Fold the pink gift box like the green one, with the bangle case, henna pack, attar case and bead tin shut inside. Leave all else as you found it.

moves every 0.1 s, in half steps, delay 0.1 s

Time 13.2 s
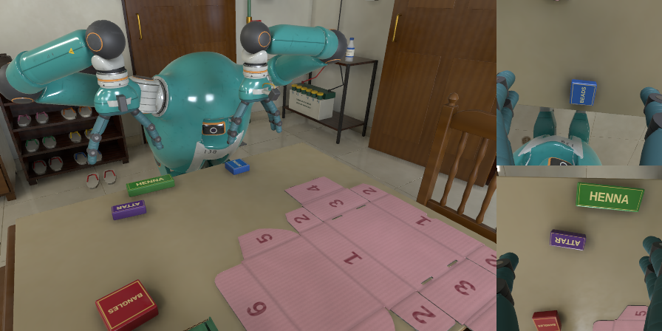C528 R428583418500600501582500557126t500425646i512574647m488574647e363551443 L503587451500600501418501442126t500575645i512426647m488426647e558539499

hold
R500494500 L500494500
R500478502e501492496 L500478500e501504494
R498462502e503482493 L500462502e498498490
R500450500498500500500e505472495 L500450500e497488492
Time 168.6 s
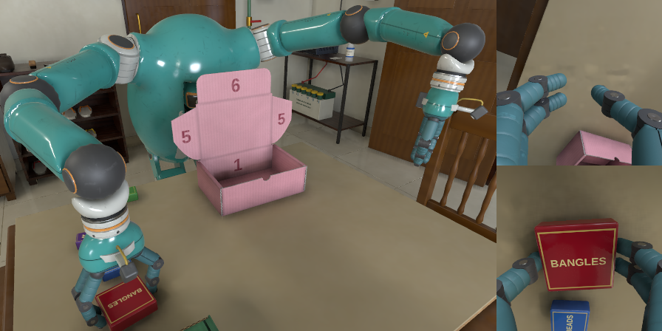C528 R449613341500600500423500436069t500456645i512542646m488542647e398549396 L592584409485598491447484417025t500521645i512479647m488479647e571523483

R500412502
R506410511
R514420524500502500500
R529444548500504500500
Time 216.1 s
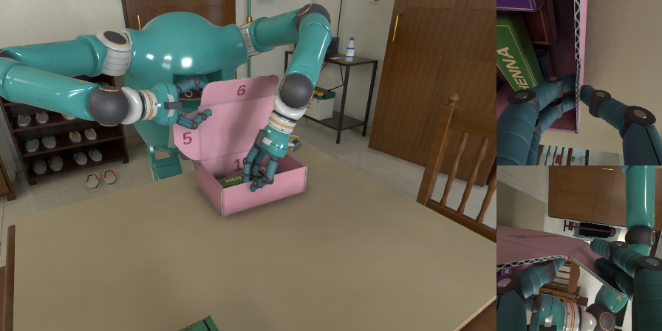C528 R474562438568518571507402518028t500477646i512520647m488525648e365541424 L501605414462592491544509411000t500507644i512493646m488493646e541522486

R512516490549498560500t500503499m500492498
R512518490548498562500m500491498
R513520492544498561500
R511520494539498556500m500491498
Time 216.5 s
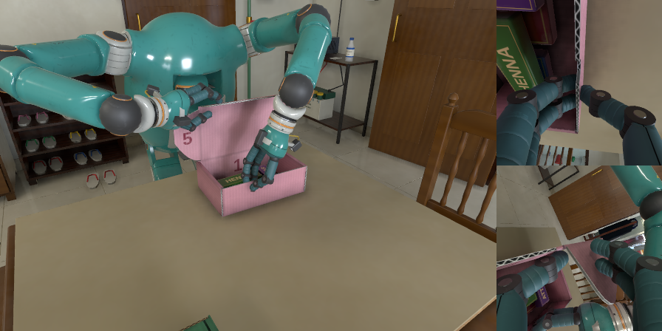C528 R476565435559518579546413485024t500480645i512520647m488524647e375539421 L501605414462592491544509411000t500507644i512493646m488493646e541522486

R509520494534498553500m500492499
R507522495531500549500t500498501m500492499
R508522497526500542500t500497502
R504516497515500526500t500496502 Lt500481490i500521489m500517491
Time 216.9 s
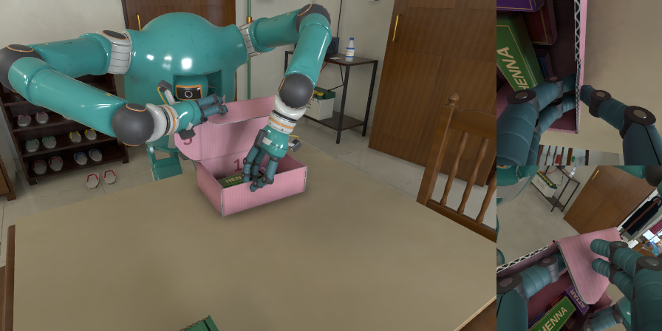C528 R478568434551518584574442467021t500482644i512520647m488521647e383539419 L501605414462592491544509411000t500507644i512493646m488493646e541522486

R500506500503500506500m500493498
R494496503484502479500t500498500
R489488508467502455500t500499500
R486482511458504438500t500500499m500495499
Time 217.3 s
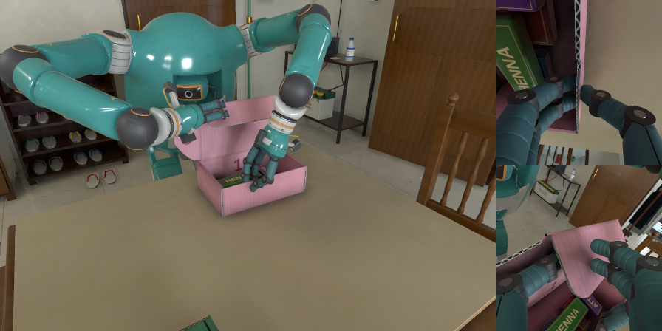C528 R478568434551518584577446465024t500478646i512520647m488519647e384539419 L501605414462592491544509411000t500507644i512494646m488493646e541522486

R484478511453504433500
R485478507449504434500m500496499
R488480502446506435500m500497499
R489484496444508439500m500498499e447494522
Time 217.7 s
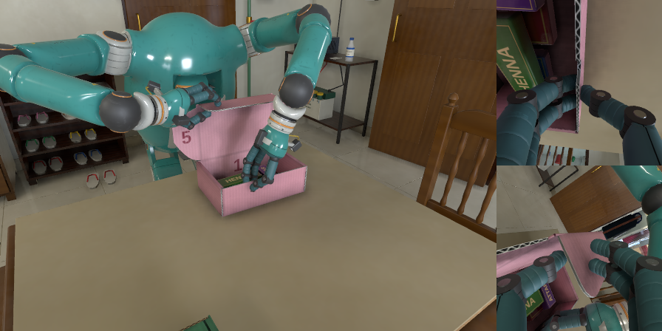C528 R475563436562519576542410489023t500478645i512520647m488517646e372539422 L501605414462592491544509411000t500507644i512494646m488493646e541522486

R488484492443508443500m500500499e449492523
R485486486446508449500m500501500e450494525
R476490482453508456500m500504501
R457494473470506469500
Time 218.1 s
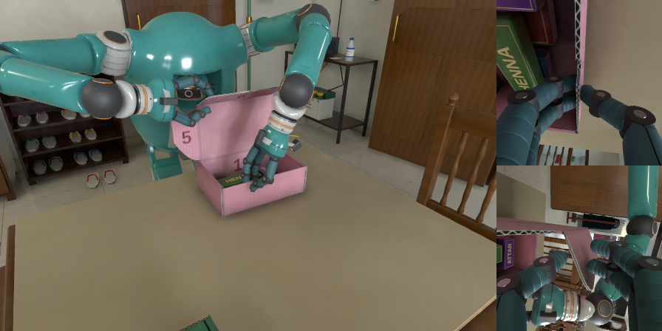C528 R473560435575520563502404528022t500478645i512520647m488516645e361538427 L501605414462592491544509411000t500507644i512494646m488493646e541522486

R439500464485504484500
R428512462498504498500
R423528469506506509500m500501500
R421554480511512518500
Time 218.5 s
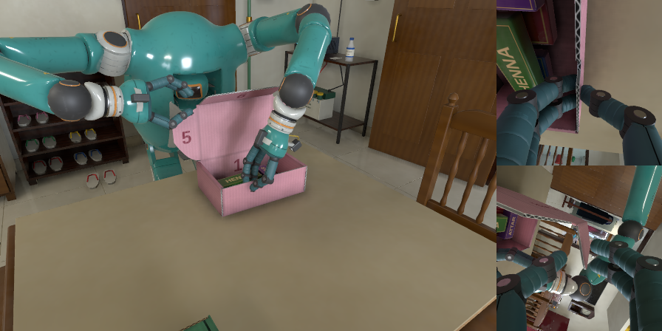C528 R461560428580518557491410542024t500478645i512520647m488519646e351536433 L501605414462592491544509411000t500507644i512494646m488493646e541522486

R423574490515516526500
R424584497517518529500
R430580505517518529500
R447564534521518525500
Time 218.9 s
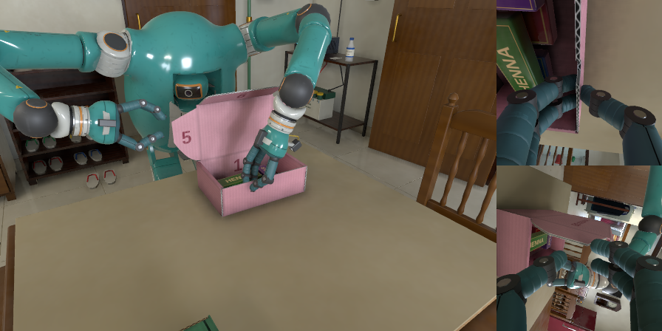C528 R444574426582526550510406532024t500478645i512520647m488520646e343531441 L501605414462592491544509411000t500507644i512494646m488493646e541522486

R473542564524516520500
R510524567516512511500
R540512552509506504500
R559508534
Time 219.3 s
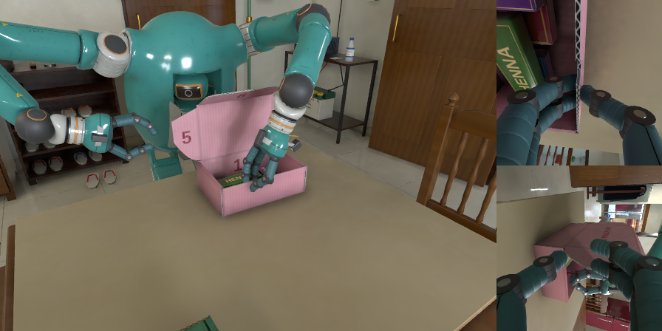C528 R438584436584531545526405516024t500478645i512520647m488520646e338526447 L501605414462592491544509411000t500507644i512494646m488494646e541522486

R563504523
R541502513
R515500503
hold
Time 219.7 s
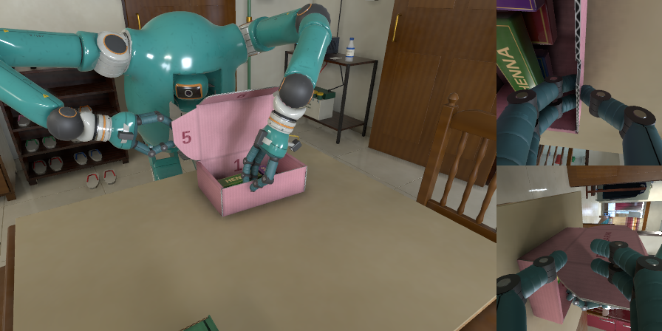C528 R449585442584531545527405514024t500478645i512520647m488520646e340531443 L501605414462592491544509411000t500507644i512494646m488493646e541522486

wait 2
R502502498
R501504496
hold
Lt500482490
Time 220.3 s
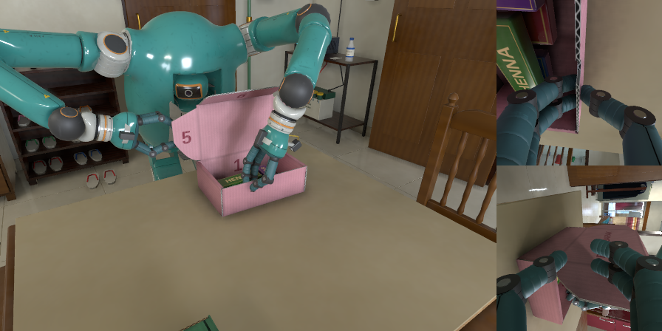C528 R449586442584531545527405515024t500478645i512520647m488520646e340531443 L501605414462592491544509411000t500507644i512494646m488493646e541522486

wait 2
R512500476
R522502453
R524504443e528520473
R524504441500498500500
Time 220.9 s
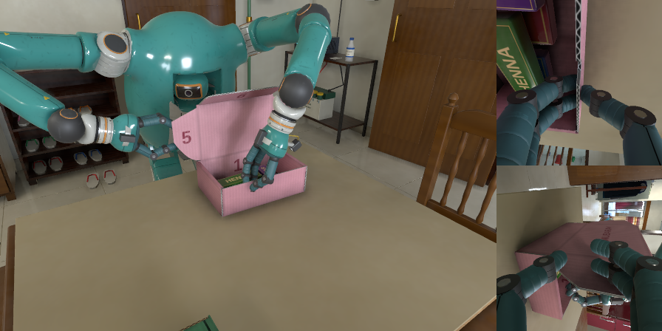C528 R451586437584531545527405515024t500478645i512520647m488520646e342534441 L501605414462592491544509411000t500507644i512494646m488494646e541522486

R529504444500496500500
R533508447500494502500
R543508456500490502500
R551508466500486500500m500499500
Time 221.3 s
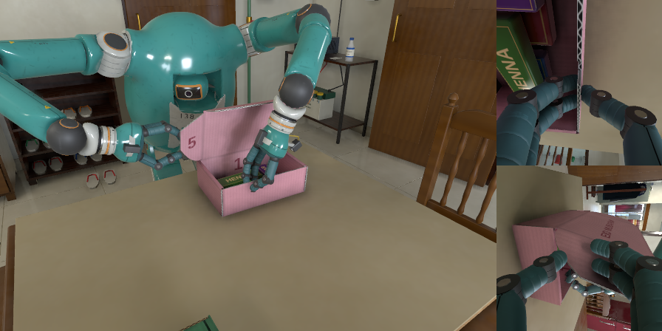C528 R457587426582531548527405515025t500478645i512520647m488521647e350539434 L502605414462592491544509411000t500508644i512494646m488494645e541522486

R556506484500484500500
R559502500500480500500
R556494516500474500500
R548492532500466500500
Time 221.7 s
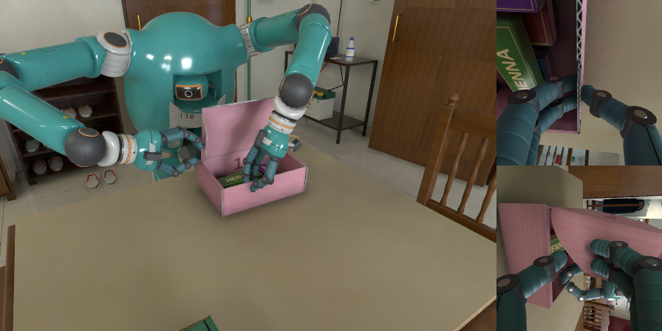C528 R468587423576531558524405519024t500478645i512520647m488519646e363546426 L501605414462592491544509411000t500508644i512494646m488494645e541522486

R538492542500460502500m500501501 L502518502
R527492550500458502500i500501500
R520494555500460500500 Lt500482491i500521488
R514500554500464500500i500503501
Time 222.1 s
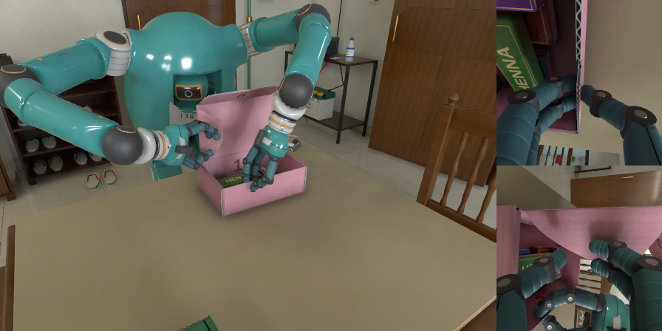C528 R476585431557531576518405525023t500478645i512517646m488520647e378549420 L501605414462592491544509411000t500508644i512494646m488494645e541522486

R505502548500472500500i500504501
R495504540500480500500i500505501
R492504532500486500500i500505502
R492502526500490500500i500505502
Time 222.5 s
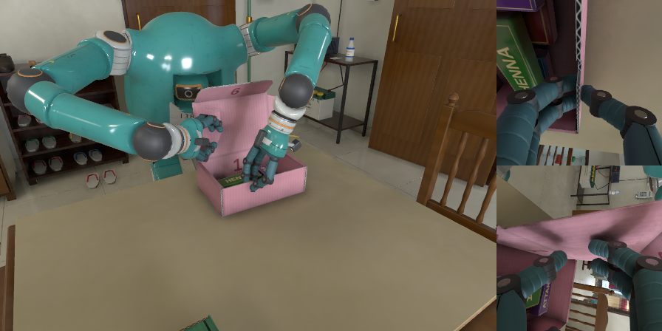C528 R477585442539531587513405528023t500478645i512518646m488520647e386551419 L501605414462592491544509411000t500508644i512494646m488494645e541522486

R495502515i500505502
Ri500506502
R501502496500502500500
R505500485500506500500
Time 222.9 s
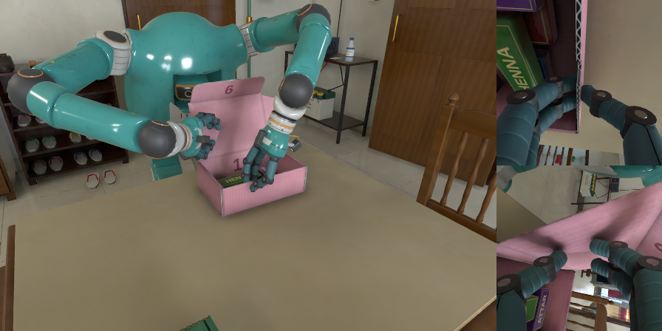C528 R475585445535531588511405529024t500478645i512519646m488520647e386551419 L501605414462592491544509411000t500508644i512494646m488494645e541522486

R511500461500516500500
R514500441500526500500
R506502432500532500500
R493502436500536500500e455488508
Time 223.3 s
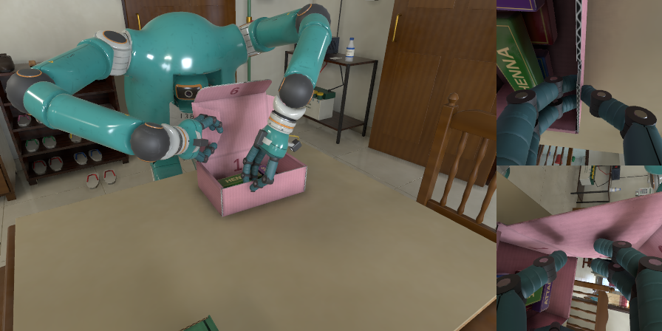C528 R477585438544531584514405527026t500478645i512524648m488520647e385551419 L501605414462592491544509411000t500508644i512494646m488494645e541522486

R472504446500534500500i500499500e441482513
R455504453500530500500
R440502462500528500500i500497499
R436502471500522500500i500497499
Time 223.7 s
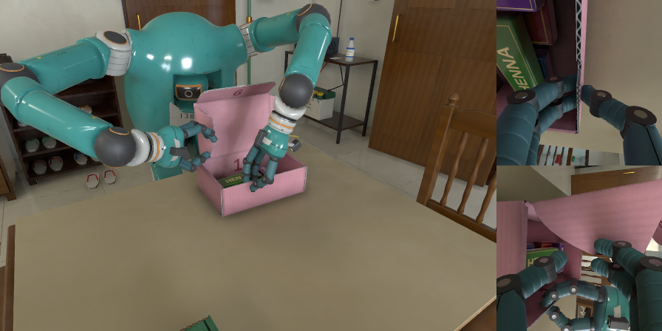C528 R472586426563531571521405523026t500478645i512523648m488520647e373548422 L501605414462592491544509411000t500508644i512494646m488494645e541522486

R456500483500512500500
hold
R500502498
hold
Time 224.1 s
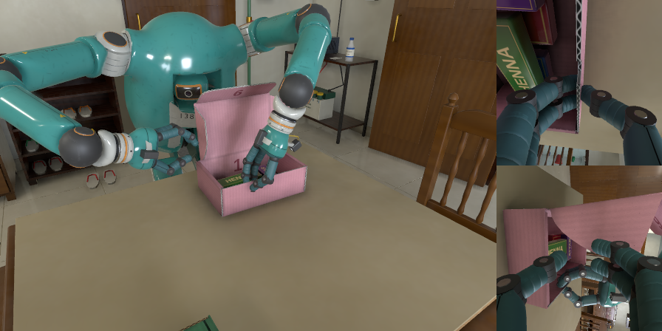C528 R463585422571531564523405521025t500478645i512521647m488520647e363545425 L501605414462592491544509411000t500508644i512494646m488494645e541522486

hold
R500502490 L502512502t500486494i500517492m500513494
R501500482 L502506502t500495498i500506497m500504498
R505500473496496501500 L502504502t500501500i500499500m500499500
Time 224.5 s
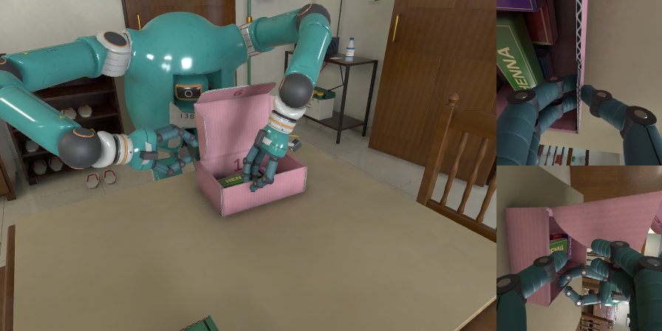C528 R463586420570531564523405521025t500478645i512521647m488520647e364545425 L501605414462592491544509411000t500508644i512494646m488494645e541522486

R512500467491490504500 L502502502t500502500i500498500m500498500
R521500458483482507500 Lt500503500i500497500m500497500
R528498450477478510500 L500500502t500503500i500496500m500496500
R531498448474474511500 L500492500t500510500i500489500m500490500
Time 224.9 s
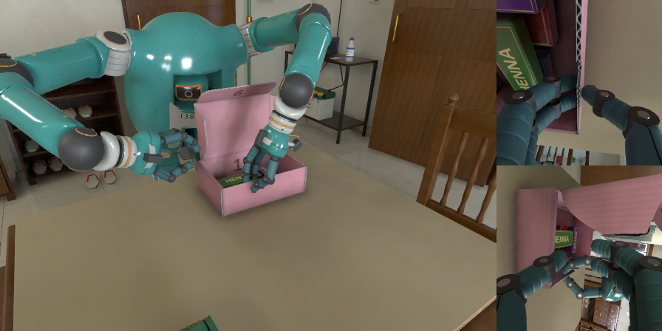C528 R466586413563539567524408532025t500478645i512521647m488520647e371546422 L502605414462592492544510411003t500511644i512491646m488491646e541522486

R534498451471474509500 L500478502t500510501m500491501
R538500463471474507500 L505458507496502499500t500506501m500493501
R542500474470472505500 L515444518489508498500t500502501m500496501
R548502493470472501500 L536448542477520496500t500501500
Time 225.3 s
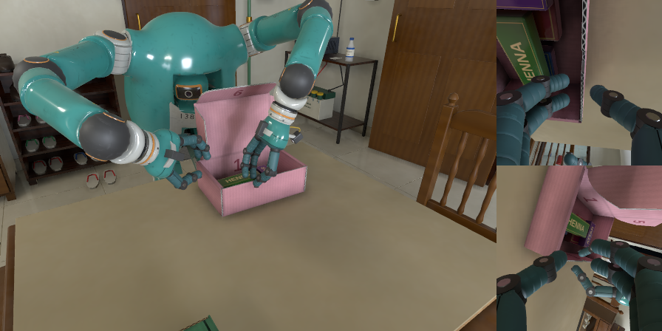C528 R473586403547557568520418554025t500478645i512521647m488520647e391544418 L502598416463592490542507410022t500520645i512481646m488482646e542519488

R555504510469474497500 L555462567464530494500
R557506520468474494500 L568470581456536494500
R558506526468474492500 L571472587454538492500
R560506528470474491500 L571474589454540492500e583492635
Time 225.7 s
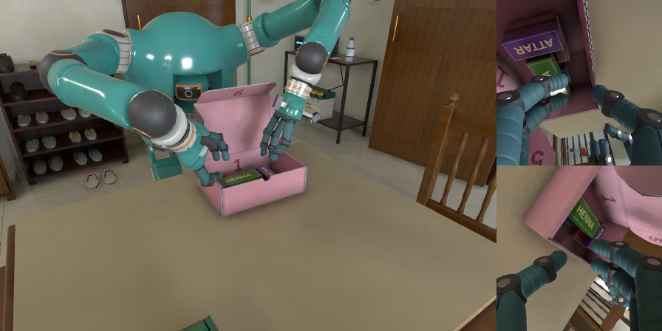C528 R484587405535571561505433574025t500478645i512521647m488520647e405541417 L514590429463589474521481404023t500521645i512480646m488481647e558509505

R560504528470474493500 L571474589454540492500
R558506528470474493500 L573474588454540492500
R558506528470472493500 L575474588454540492500
R556506527470474493500 L573476586456540492500
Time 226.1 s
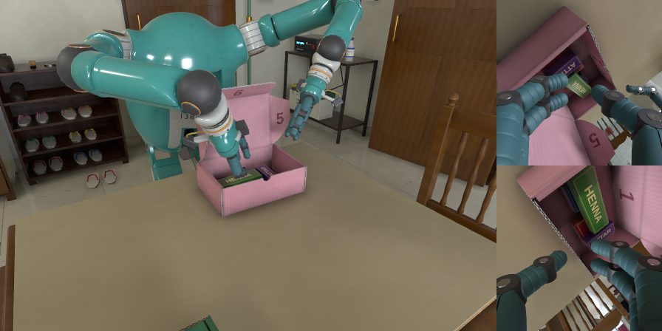C528 R497588411528582551486451586025t500478645i512521647m488520647e414538419 L529584448457579456492448415023t500521645i512480646m488480647e575511536

R556506527470474491500e541478511 L568478583456538492500
R554506527472474491500 L554480584457538498500
R552508527472474491500 L540480588458540502500
R548514528476476488500 L513484593459542509500
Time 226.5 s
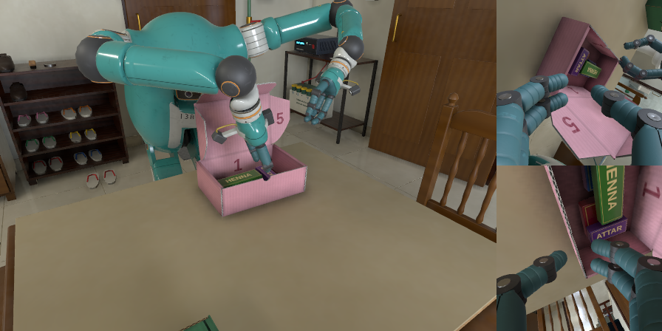C528 R508590417524590537466472590025t500478645i512521647m488520647e423534421 L542579466445564446470425441023t500521645i512480646m488480647e579520566

R544518531477476486500 L487486596460542515500
R533524523483482487500 L460496584461540521500
R521526515490488492500 L441508570466540524500
R509532506 L433512534477530518500
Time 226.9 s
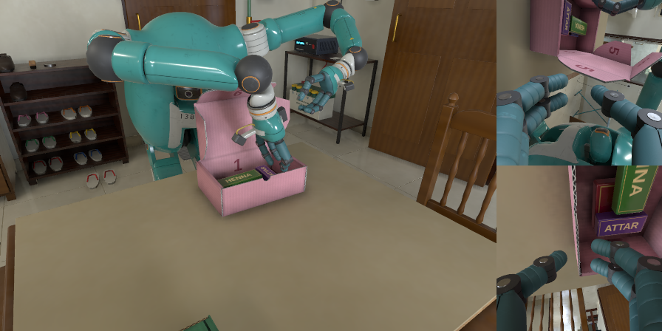C528 R517594422527592527451489586025t500478645i512521647m488520647e428534423 L537576485424540450468409475023t500521645i512480646m488480647e576522582

R502532502500498498500 L435508500488514510500
R500534500 L438506475
R500534498 L443506464500502500500
R500524500 L460504471
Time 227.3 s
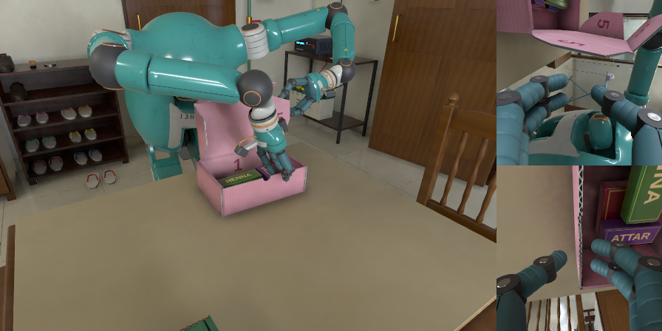C528 R518601423528592527449490586025t500478645i512521647m488520647e428538423 L523578485416531455473405485023t500521645i512480646m488480647e578523578

L485502486500500500500
L498500498
L500500500
hold
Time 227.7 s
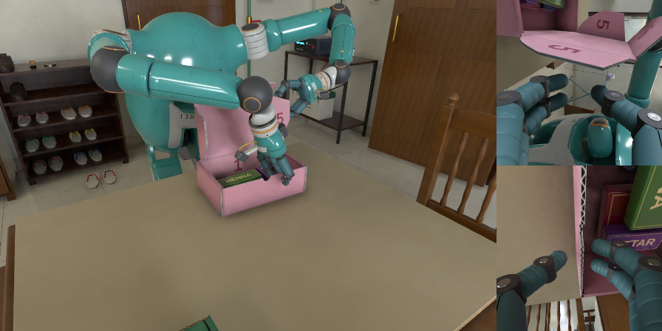C528 R518603423528592527449490586025t500478645i512521647m488520647e428540423 L520578482416531455473405485023t500521645i512480646m488480647e579524573

hold
hold
L502500500
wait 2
R500500502t500501501i500498500m500497500
Rt500504501i500495500m500494500
R500498502t500505500i500495500m500494500
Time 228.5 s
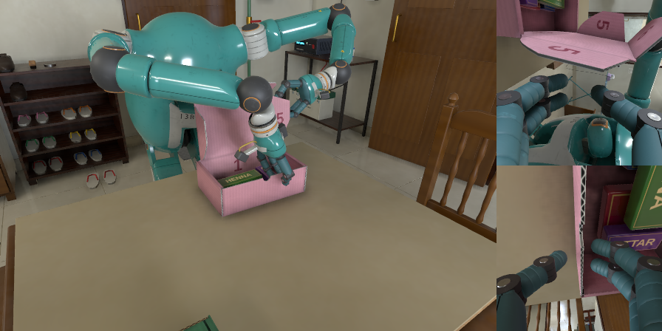C528 R518603423528592527449490586024t500479645i512520647m488519647e428540423 L520578482416531455473405485023t500521645i512480646m488480647e579524573

R502498502t500506500i500495500m500494500
R502500502t500506500i500495500m500494500
Rt500506500i500495500m500494500
Rt500506500i500494500m500494500
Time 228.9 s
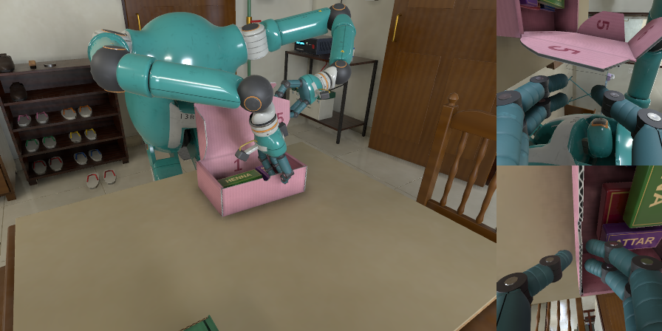C528 R518603423528592527449490586011t500485646i512514647m488512647e429540423 L520578482416531455473405485023t500521645i512480646m488480647e579524573

Rt500506500i500494500m500494500
R500504502t500506500i500494500m500498499
R500506500t500501499i500499499m500497498 L499500496
R500514500t500509495i500493497m500490496 L503500485
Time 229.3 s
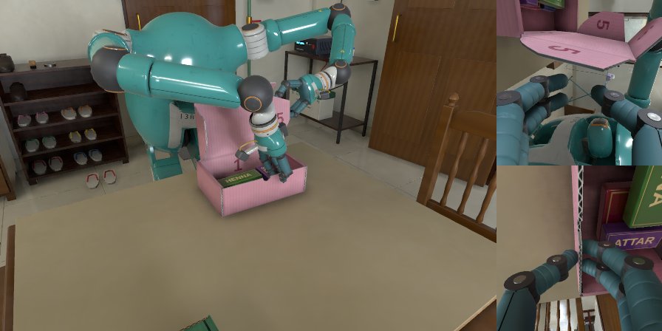C528 R518603423528592527449490586000t500491646i512508647m488508648e429540423 L520578482416531455473405485023t500521645i512480646m488480647e579524573

R500522500t500518490i500487493m500484493 L509498472
R500520500t500523487i500482491m500479490 L523496461
R498520500 L534496453
Rt500521488 L535498449500502500500
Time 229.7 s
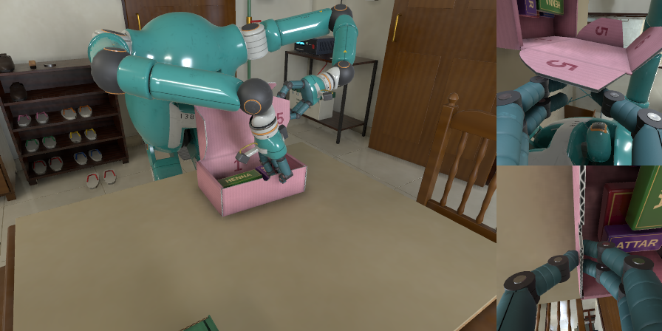C528 R518604423529592527449491586000t500493644i512508646m488507647e429541423 L522578477416531455473405485023t500521645i512480646m488480647e580525568

L529500444500506500500
L520502440500510500500
L507502438500514500500i500499501
L487500441500520500500
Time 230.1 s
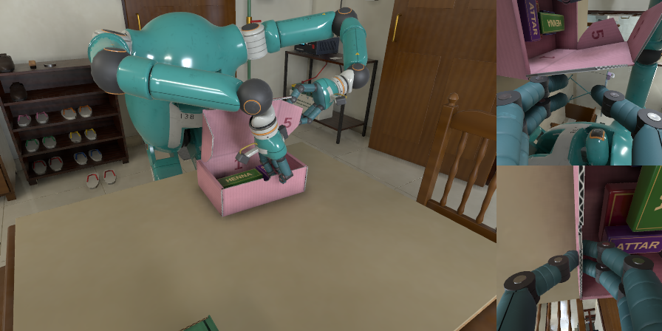C528 R518604423529592527449491586000t500493644i512507646m488507647e429541423 L528577466414531459472405486023t500521645i512481646m488480647e582527557

L470494448498524500500
L455490463498530500500e490502421
L443490478500534500500
L435492489500536500500t500506503
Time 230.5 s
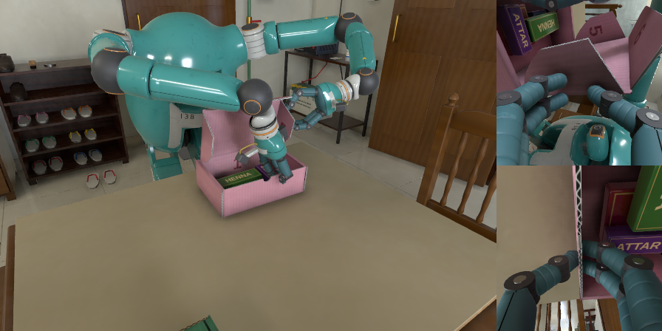C528 R518604423529592527449491586000t500493644i512507646m488507647e429541423 L524577456408531475470405492019t500516643i512479647m488480647e581530540

L436496503500538500500t500506503
L439498513500538500500t500506502
L445502520500536500500
L456506524500528500500
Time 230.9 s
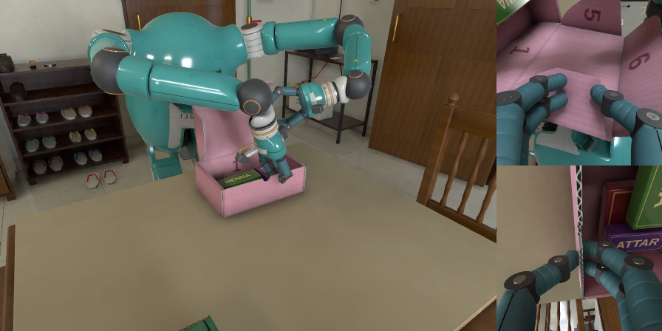C528 R518604423529592527449491586000t500494644i512507646m488507647e429541423 L510575457405531500469405500024t500521646i512479647m488480647e577531526

L466506526500520500500t500499500e490494479
L476506525500516500500e494494489
L482506522500512500500t500498499
L488506512
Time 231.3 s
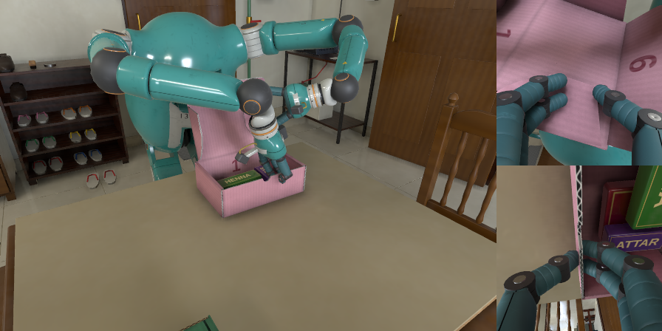C528 R518604423529592527449491586000t500494644i512507646m488507647e429541423 L503576463406531516469405506026t500523646i512479647m488480646e575531520

hold
L502500498
L508498490502494500500
L523496471500484500500
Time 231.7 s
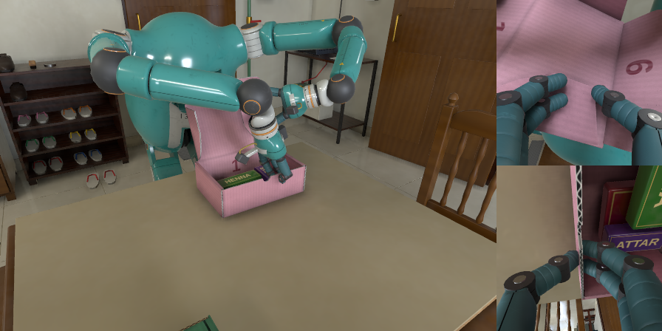C528 R518604423529592527449491586000t500494644i512507646m488507647e429541423 L502577464407531519469405507024t500522645i512479647m488480646e575531520

L541494458500474502500m500499500
L558496459500470502500
L566498470500466500500m500497501
L571498489500466500500m500498501e518486554
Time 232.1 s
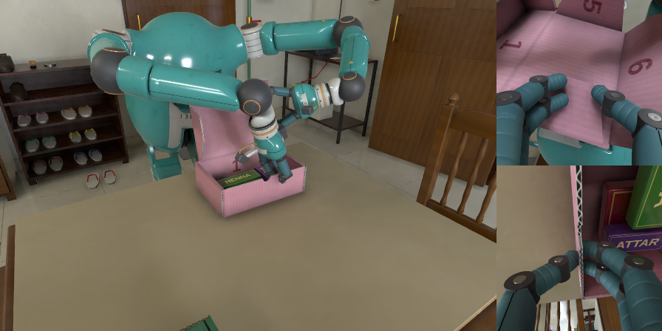C528 R518604423529592527449491586000t500494644i512507646m488507647e429541423 L509576457405531504469405501024t500522645i512479647m488481646e576532523

L571500510500468500500m500499500
L567502531500472500500m500501500
L558504542500478500500
L536502530500488500500
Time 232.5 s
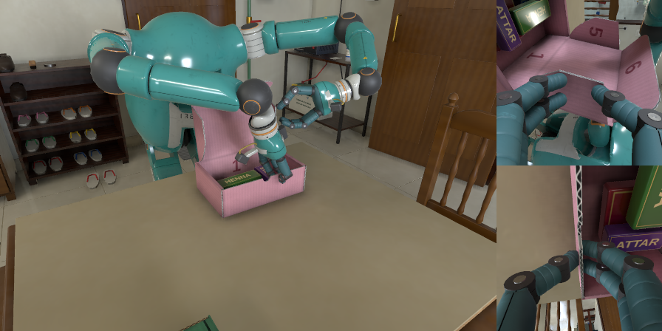C528 R518604423529592527449491586000t500494644i512507646m488507647e429541423 L524576458407531482469405494025t500522645i512479647m488479647e581530538

hold
hold
hold
L502500500
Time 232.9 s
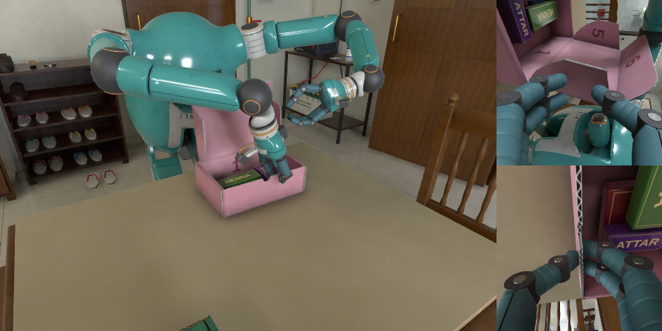C528 R518604423529592527449491586000t500494644i512507646m488507647e429541423 L528576462408531477470405493025t500522645i512479647m488480647e582529544

hold
R500514500t500511495i500491497m500489496 L505496505504494497500t500508501i500492500m500491500
R500508502t500501500i500499500m500499500 L511486518511484492500t500517501i500484500m500483500
R500504502t500498500i500501500m500501500 L515478526514478487500t500516500i500484500m500483500
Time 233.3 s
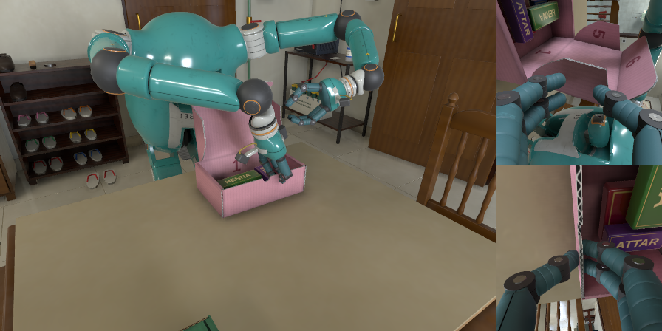C528 R518604423529592527449490586000t500493644i512508646m488508647e429541423 L529575463409533475469406490033t500526646i512476647m488476647e582528545

R500502502t500497500i500502500m500502500 L511474526516476487500
Rt500497499i500503499m500503499 L504470520518476489500i500495499
R500500500t500492500i500508500m500510499 L496466513519476491500
R500494500t500488500i500510500m500511499 L489464506521476490500
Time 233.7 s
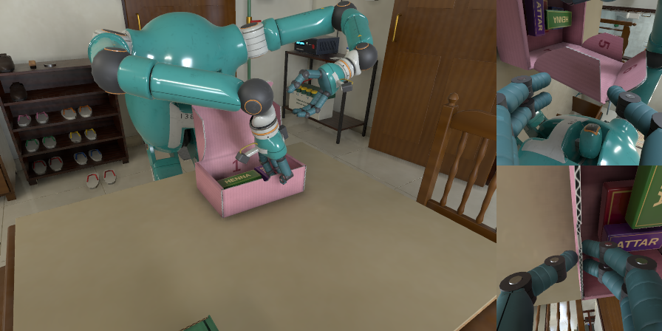C528 R518604423528592527449490586004t500489644i512510646m488511647e429540423 L531569467418545464464411472059t500539646i512462647m488462647e581522559

R500484500t500491501m500508500 L484464503521478492500
R493468497500502500500 L482462499521476494500
R484452493502506502500 L481462497521476494500
R464452482507514505500 L481460497521476492500
